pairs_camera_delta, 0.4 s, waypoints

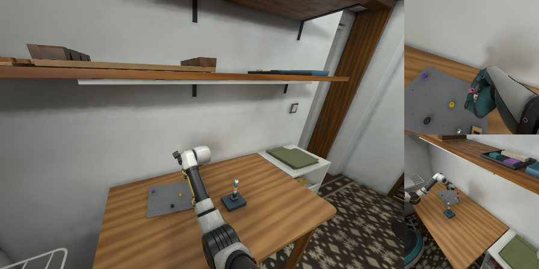R -92 218 751, -27 90 34, -20 -40 89, 5, tips 18 32 106, 18 60 108, 6 44 67, -10 42 59, -22 41 54. Base. Camera 628, 3 -92 -40

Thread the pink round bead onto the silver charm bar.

position x=+86 y=-47 z=-38 rotation rx=+0.1 ry=-12.4 rz=-5.3 grip=-5 thumb thumb_x=+0 thumb_y=+4 thumb_z=-2 index index_x=+1 index_y=-6 index_z=-3 middle middle_x=+0 middle_y=+1 middle_z=-4 ring ring_x=+0 ring_y=+2 ring_z=-3 little little_x=+0 little_y=+1 little_z=-1 | base forward=+0 left=+0 turn_left=+0.0
